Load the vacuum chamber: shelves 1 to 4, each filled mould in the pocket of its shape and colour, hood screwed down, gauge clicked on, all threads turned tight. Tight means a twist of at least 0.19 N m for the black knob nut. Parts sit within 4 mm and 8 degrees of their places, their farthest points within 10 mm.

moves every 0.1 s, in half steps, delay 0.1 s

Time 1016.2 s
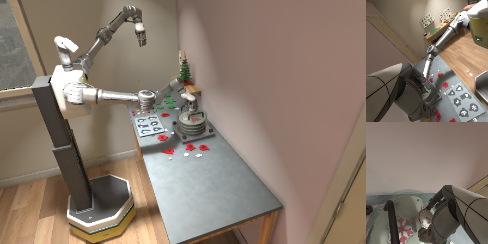C532 R513709632501600500589499455030t514520633i517584635m507548568r488546560e439656568 L419601705501600500463500593038t514476634i525422636m507422636r489422631e337593739

Rt499493500i499506500m500498508r501497507
Ri500501500m500500506r500499506
Rt500501501i500498500m500501504r500500505
Rm500501503
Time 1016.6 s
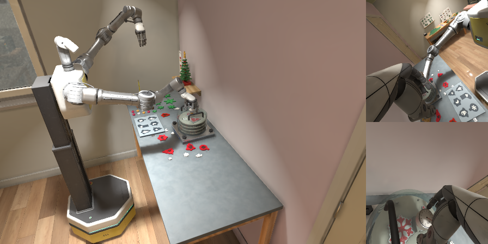C532 R513709632501600499589499455041t512511633i516591635m507547578r489543569e439656568 L419601705501600500463500593038t514476634i525422636m507422636r489422631e337593739

hold
R499492496
R499482496
R499462496502498500500
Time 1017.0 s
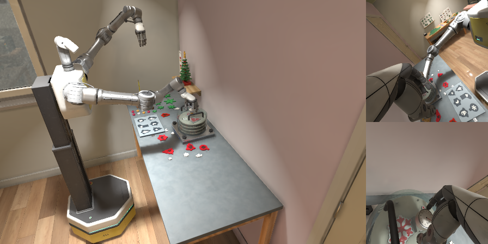C532 R513708632501600499589499455040t512513634i516590635m507547580r489543571e439655568 L419601705501600500463500593038t514476634i525422636m507422636r489422631e337593739

R496438497502494500500
R499412496502482500500
R499392496500458502500e519444456
R499380496500438502500e520432436
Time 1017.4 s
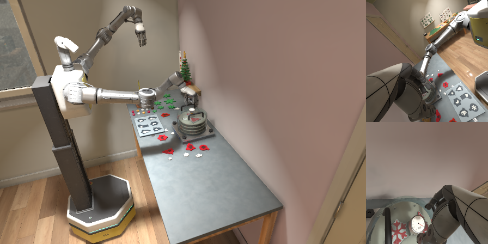C532 R513692632500600500595500468040t512513634i516590635m507547580r489543571e442647561 L419601705501600500463501593038t514476634i525422636m507422636r489422631e337593739

R497374495500430500500
R497378495502432500500
R499390496502440500500
R498412498500450500500
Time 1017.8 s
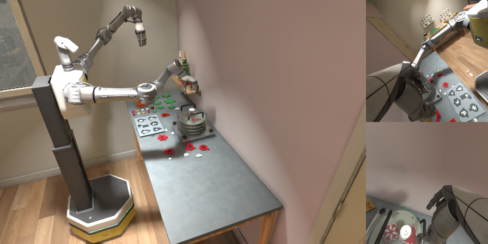C532 R513671632500600500600500509040t512513634i516590635m507547580r489543571e445637551 L419601704501600500463500593038t514476634i525422636m507422636r489422631e337593739

R498438498500466500500 L498500498
R498464498502480500500
hold
R499494496
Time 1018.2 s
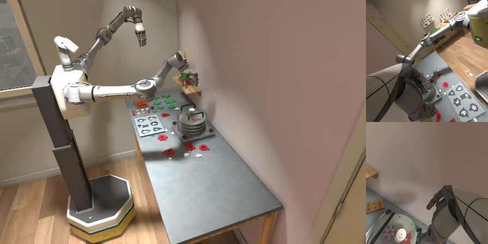C532 R513660632501600500595499531040t512513634i516590635m507547580r489543571e445631547 L419601705501600500463500593038t514476634i525422636m507422636r489422631e337593739

R499498496500500500500
hold
hold
hold
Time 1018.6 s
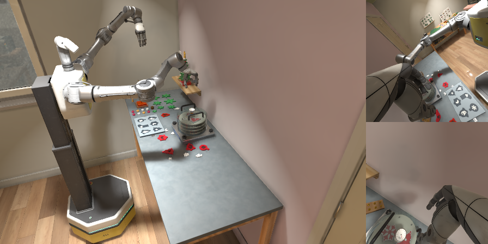C532 R513659632501600500595499531040t512513634i516590635m507547580r489543571e445630547 L419601704501600500463500593038t514476634i525422636m507422636r489422631e337593739

hold
hold
hold
hold
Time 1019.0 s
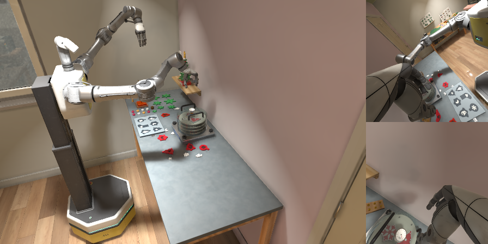C532 R513660632501600500595499531040t512513634i516590635m507547580r489543571e445630547 L419601704501600500463500593038t514476634i525422636m507422636r489422631e337593739

hold
hold
hold
hold
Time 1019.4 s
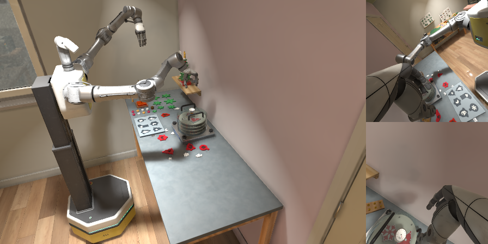C532 R513660632501600500595499531040t512513634i516590635m507547580r489543571e445630547 L419601704501600500463500593038t514476634i525422636m507422636r489422631e337593739

done
